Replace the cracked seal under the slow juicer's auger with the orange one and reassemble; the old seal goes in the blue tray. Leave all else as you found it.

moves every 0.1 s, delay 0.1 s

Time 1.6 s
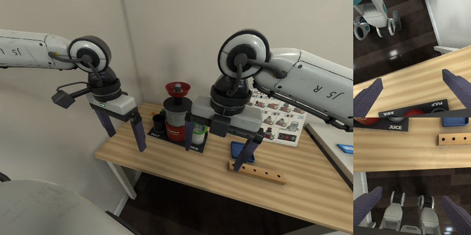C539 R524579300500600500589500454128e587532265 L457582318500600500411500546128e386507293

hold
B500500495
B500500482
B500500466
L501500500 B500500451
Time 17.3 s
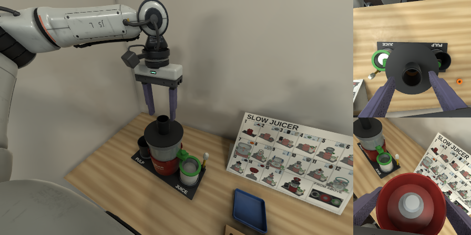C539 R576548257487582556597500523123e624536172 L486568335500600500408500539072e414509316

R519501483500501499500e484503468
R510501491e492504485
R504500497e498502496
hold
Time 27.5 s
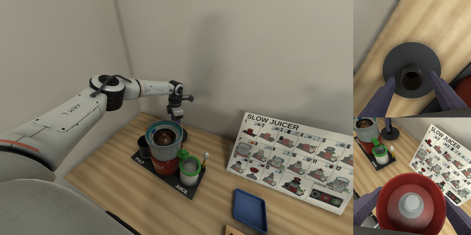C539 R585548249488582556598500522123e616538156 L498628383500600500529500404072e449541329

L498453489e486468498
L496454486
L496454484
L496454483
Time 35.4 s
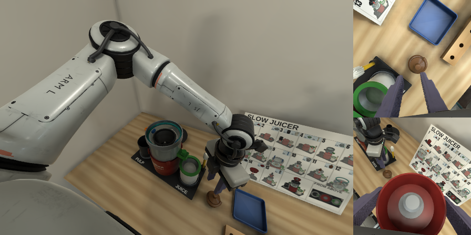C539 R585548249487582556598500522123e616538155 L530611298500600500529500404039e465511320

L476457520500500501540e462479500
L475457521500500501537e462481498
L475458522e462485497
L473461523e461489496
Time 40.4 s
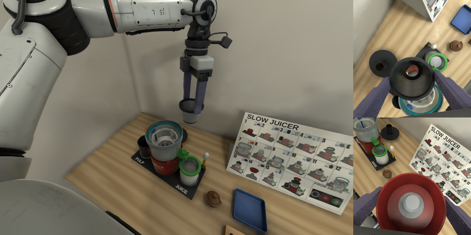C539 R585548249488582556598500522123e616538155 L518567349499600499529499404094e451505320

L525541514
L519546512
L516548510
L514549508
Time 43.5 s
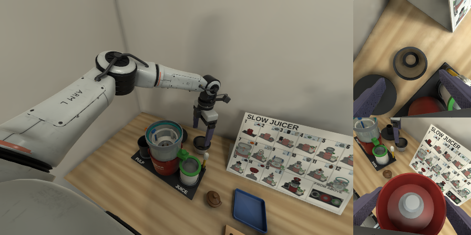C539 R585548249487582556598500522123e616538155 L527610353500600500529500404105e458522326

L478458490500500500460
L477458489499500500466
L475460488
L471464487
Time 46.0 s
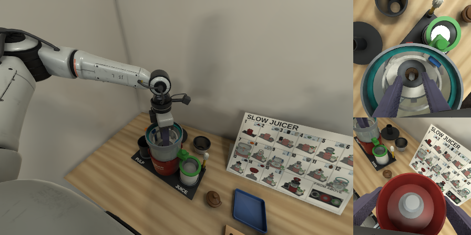C539 R585548249488582556598500522123e616538155 L487606335500600499529500404042e416516320

L500515500
L500510500
L500505500
L500502500
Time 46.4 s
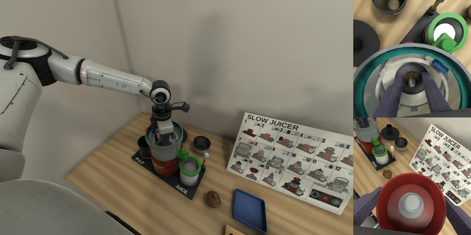C539 R585548249488582556598500522123e616538155 L487612335500600500529500404042e417520322

hold
L500500500500500500485
hold
hold
hold
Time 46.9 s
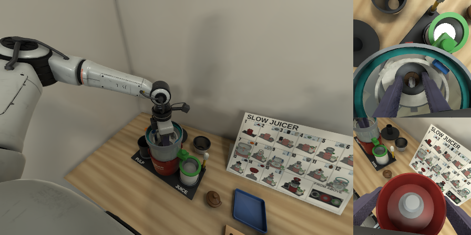C539 R585548249488582556598500522123e616538155 L487613335500600500529500404039e417520322

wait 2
L500500500500500500494
Le498507501
Le494517502
Le492522502
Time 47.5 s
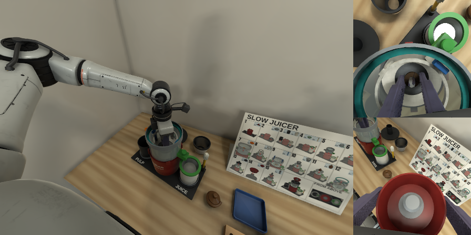C539 R585548249488582556598500522123e616538155 L487612335500600500529500404031e417521322

Le493522502
Le495522502
Le495522501
Le497523501
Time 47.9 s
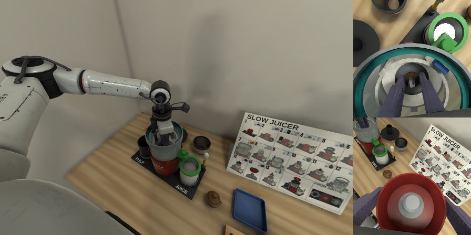C539 R585548249488582556598500522123e616538155 L487612335500600500529500404031e413533323

L500497500e499518501
Re500500499 L500491500
L500482500
L501468500
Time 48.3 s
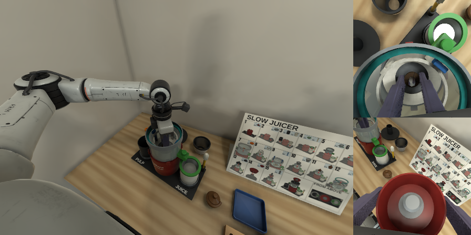C539 R585549249488582556598500522123e616538155 L487611335500600500529500404031e413538323

L501456500
L500450499
L505451495e508477500
L516459486500501501500
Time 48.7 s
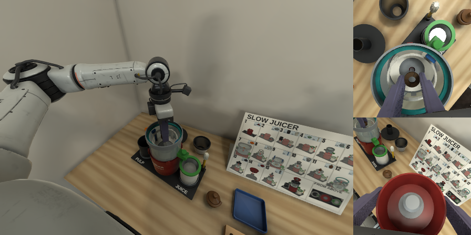C539 R585548249488582556598500522123e616538155 L487592335500600500529500404031e413532323

L527471476500502501500
L536487470500503500500
L540501468500503500500
L542511469500503500500
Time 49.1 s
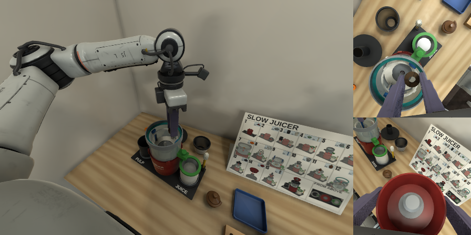C539 R585548249488582556598500522123e616538155 L500579324499600501525501403031e429523326

L542518472499504499500
L540525476499504499500e539503503
L538531479500504499500e540507501
L537534481500503499500
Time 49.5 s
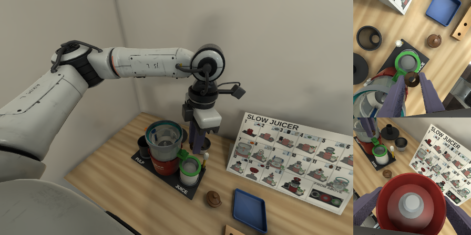C539 R585548249488582556598500522123e616538156 L518588311499600500520500402031e448524327

L536536482500503499500
L536536484500504499500
L536537484500504499500
L536537483500503499500
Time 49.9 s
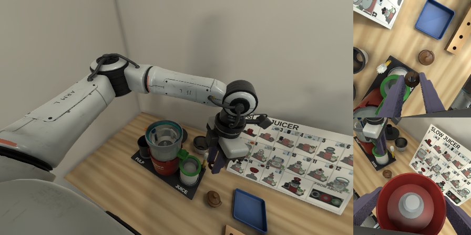C539 R585548249488582556598500522123e616538156 L535604303499600500514500401031e466533325

L536536483501503499500
L536536484501504498500
L536537484500504498500
L536537484500504499500
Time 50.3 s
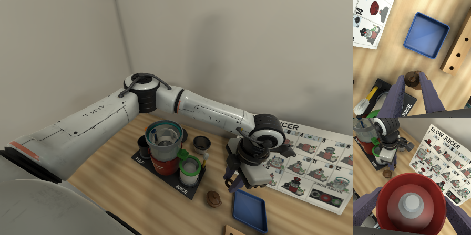C539 R585548249488582556598500522123e616538156 L549618296499600500510500400031e479540320

L536534484501504499500
L535529483501503499500
L529523485500502499500
L517518491
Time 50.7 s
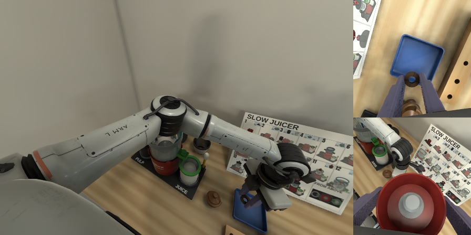C539 R585548249488582556598500522123e616538156 L566634287498600500504500400031e498551306

L507512497501501499500
L502506500
hold
L500500501
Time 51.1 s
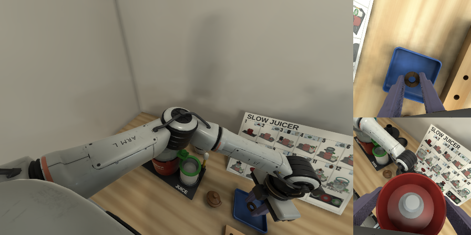C539 R585548249488582556598500522123e616538155 L569639285499600500503500400031e499553304

hold
L500501501
L500505500
L500510500
L500513500
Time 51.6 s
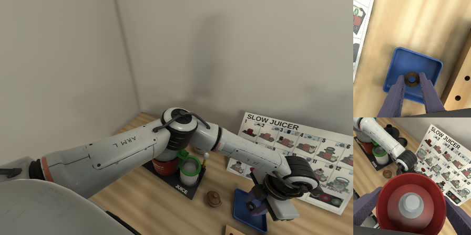C539 R585548249488582556598500522123e616538155 L569640285499600500503500400031e499554303

L500513500
L500511500
L500508500500500499515
L500504500500500499510
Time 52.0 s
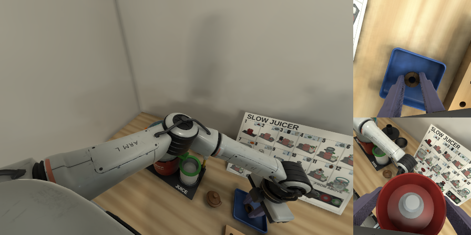C539 R585548249488582556598500522123e616538156 L569645285499600500503500400031e500557302

hold
hold
hold
hold
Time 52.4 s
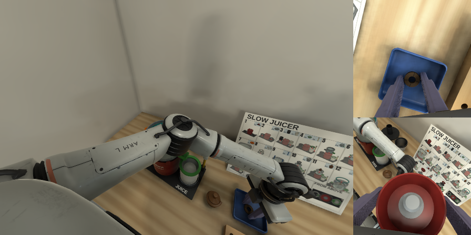C539 R585548249488582556598500522123e616538156 L569646285500600500503500400041e499557302

L500497500
L500491500
L500482501
L500469504500498500500
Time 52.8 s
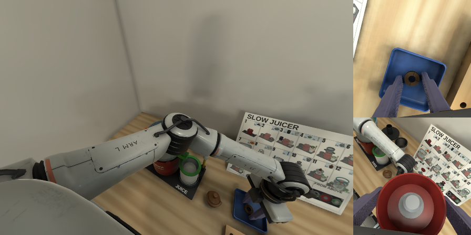C539 R585548249488582556598500522123e616538155 L569643285500600500503500400041e499555304

L500459506500496499500
L501453510500494499500
L501450512500492499500
L501450513500491499500
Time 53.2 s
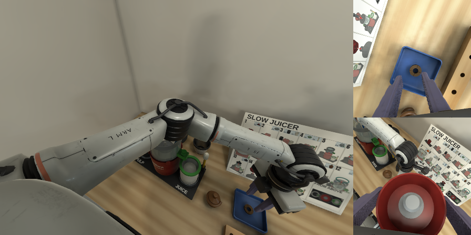C539 R585548249488582556598500522123e616538155 L570624289502600501510500401041e496544308

L499451515500491498500
L494453519500492498500
L486460524500492499510
L476472530500492499500
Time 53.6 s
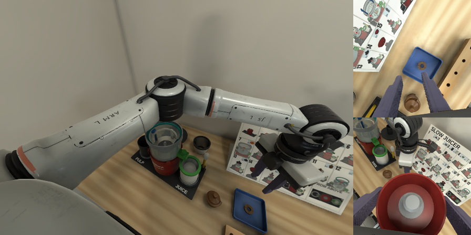C539 R585548249488582556598500522123e616538155 L568603297505600501524500403041e490533313

L468484534500492498500
L463494536500491498500
L462500536501491499500
L461501535501492500500
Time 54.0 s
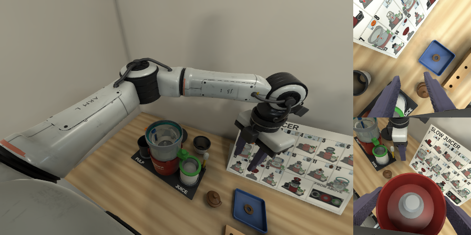C539 R585548249487582556598500522123e616538155 L556597310508600502535499406051e476531321

L461500535501492499500
L462500536501492499500
L462501536500492499500
L461501536500492499500
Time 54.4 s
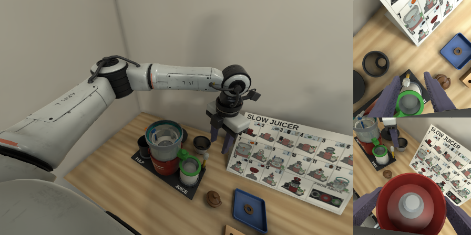C539 R585548249487582556598500522123e616538155 L536597328510599505548500412051e452531328

L461500536501491499500e461499502
L462500536502491499500e464499500
L462500536502492499500e465501498
L461501535501492499500
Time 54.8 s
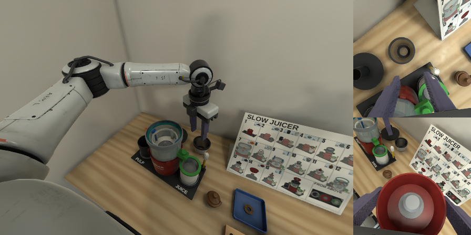C539 R585548249488582556598500522123e616538155 L521597342511599508558500419051e439532329

L461500536501491499500
L462500536501492499500
L462500536502492499500
L461500536502491499500
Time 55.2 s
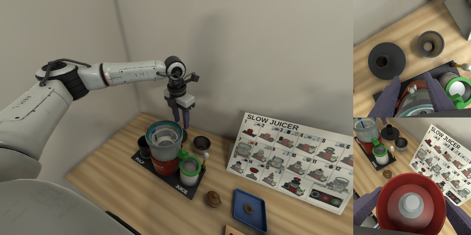C539 R585548249488582556598500522123e616538155 L504597359512599511568499427051e424533327

L461500536502491499500
L461500536502492499500
L461500536502492499500
L461500536502491499500e488500495
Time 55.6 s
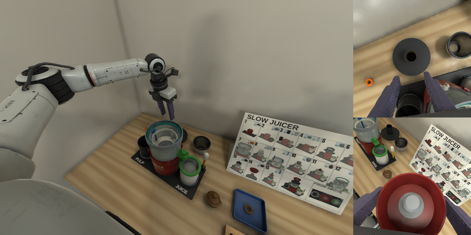C539 R585548249488582556598500522123e616538155 L486597375513598515577500436051e415535324

L461501536502491499500e492500497
L462502536502492499500e495502498
L462508534502492500500e498502499
L464519529502493500500
